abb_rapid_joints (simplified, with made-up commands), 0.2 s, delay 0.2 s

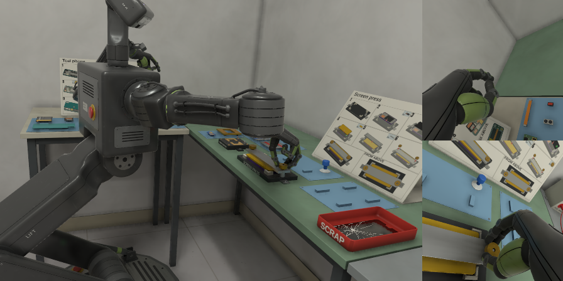R joints 112 73 -112 129 56 -84 89, 432 -333 54, 2 -2 -100, 86 -51 3, 17, tips 17 33 123, 24 62 124, 7 68 125, -10 42 56, -22 42 51. L joints 2 69 56 134 62 -108 35, 327 469 230, 31 15 -94, -85 -39 -34, 0, tips 33 -78 94, 29 -110 121, 5 -40 64, -10 -37 59, -22 -38 55. Torso joints 233. Base. Camera -332 -1019 403, 55 78 -28, 83 -56 8
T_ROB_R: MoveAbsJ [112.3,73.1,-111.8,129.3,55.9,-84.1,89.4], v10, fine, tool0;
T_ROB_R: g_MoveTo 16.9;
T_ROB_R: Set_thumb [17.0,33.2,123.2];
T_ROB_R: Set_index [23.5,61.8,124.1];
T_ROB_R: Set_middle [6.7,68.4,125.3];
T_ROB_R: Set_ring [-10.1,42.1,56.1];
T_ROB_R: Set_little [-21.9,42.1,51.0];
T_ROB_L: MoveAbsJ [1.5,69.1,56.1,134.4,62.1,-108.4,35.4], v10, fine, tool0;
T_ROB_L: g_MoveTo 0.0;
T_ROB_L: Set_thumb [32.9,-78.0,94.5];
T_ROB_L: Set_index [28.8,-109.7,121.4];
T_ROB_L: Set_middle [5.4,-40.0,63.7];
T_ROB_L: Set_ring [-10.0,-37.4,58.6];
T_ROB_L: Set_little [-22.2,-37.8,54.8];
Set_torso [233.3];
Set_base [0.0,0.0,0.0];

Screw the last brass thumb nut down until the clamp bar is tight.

T_ROB_R: MoveAbsJ [112.6,53.9,-114.8,116.0,74.5,-108.5,141.3], v400, fine, tool0;
T_ROB_R: g_MoveTo 0.6;
T_ROB_R: Set_thumb [15.7,46.8,118.1];
T_ROB_R: Set_index [22.5,56.2,122.0];
T_ROB_R: Set_middle [6.1,56.1,120.1];
T_ROB_R: Set_ring [-10.6,42.5,55.6];
T_ROB_R: Set_little [-21.5,41.9,51.1];
T_ROB_L: MoveAbsJ [1.6,68.9,56.4,134.4,62.2,-108.6,35.3], v10, fine, tool0;
T_ROB_L: Set_thumb [33.2,-77.8,95.1];
T_ROB_L: Set_index [28.8,-109.6,121.2];
T_ROB_L: Set_middle [5.4,-39.9,63.7];
T_ROB_L: Set_ring [-10.0,-37.4,58.5];
T_ROB_L: Set_little [-22.0,-37.9,54.8];
Set_base [0.1,-0.1,0.0];
